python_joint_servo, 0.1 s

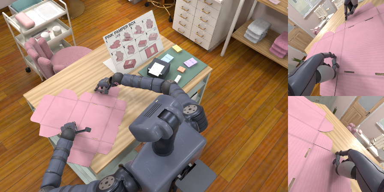R joints 56 30 -66 62 51 -45 18, 696 -202 848, 1 0 -100, 96 27 1, 0, tips 33 78 94, 29 111 122, 6 40 64, -10 38 58, -22 37 54. L joints 50 37 -71 92 39 -51 34, 580 116 848, 1 -1 -100, -90 43 -2, 0, tips 33 -78 95, 30 -112 120, 5 -40 64, -10 -38 59, -22 -38 54. Torso joints 753. Base. Camera -186 365 2233, 40 -43 -81, -70 -71 3
right.servo_j([0.986, 0.526, -1.158, 1.089, 0.894, -0.783, 0.310])
right.gripper.move(0.000)
right.move_thumb(0.033, 0.078, 0.094)
right.move_index(0.029, 0.111, 0.122)
right.move_middle(0.006, 0.040, 0.064)
right.move_ring(-0.010, 0.038, 0.058)
right.move_little(-0.022, 0.037, 0.054)
left.servo_j([0.880, 0.643, -1.248, 1.609, 0.677, -0.892, 0.594])
left.gripper.move(0.000)
left.move_thumb(0.033, -0.078, 0.095)
left.move_index(0.030, -0.112, 0.120)
left.move_middle(0.005, -0.040, 0.064)
left.move_ring(-0.010, -0.038, 0.059)
left.move_little(-0.022, -0.038, 0.054)
torso.move(0.753)
base.move(0.000, 0.000, 0.000)

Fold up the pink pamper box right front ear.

right.servo_j([0.933, 0.623, -1.150, 1.252, 0.853, -0.817, 0.391])
right.move_index(0.029, 0.111, 0.120)
right.move_middle(0.005, 0.040, 0.064)
right.move_ring(-0.010, 0.038, 0.059)
left.servo_j([0.884, 0.638, -1.252, 1.600, 0.684, -0.904, 0.590])
left.move_index(0.028, -0.110, 0.119)
left.move_ring(-0.010, -0.038, 0.058)
